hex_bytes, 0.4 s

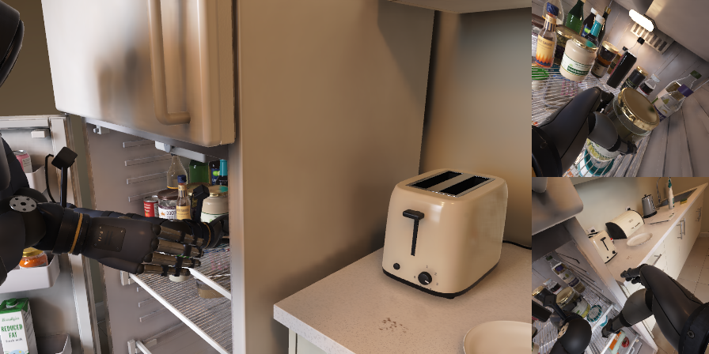R -163 282 629, 38 49 78, 91 -4 -41, 96, tips 15 -12 123, 21 106 124, 4 106 125, -13 107 122, -28 104 102. L -22 388 903, 92 35 17, 18 0 -98, 86, tips 14 3 125, 20 -100 126, 3 -95 126, -13 -95 122, -28 -96 107. Camera 499, 0 26 96, 100 0 0

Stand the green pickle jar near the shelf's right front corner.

8008008008008008000008008008008008008008008008008008008008008008007169AC8806E180686D41C800800800800800800800800800800800800800800800
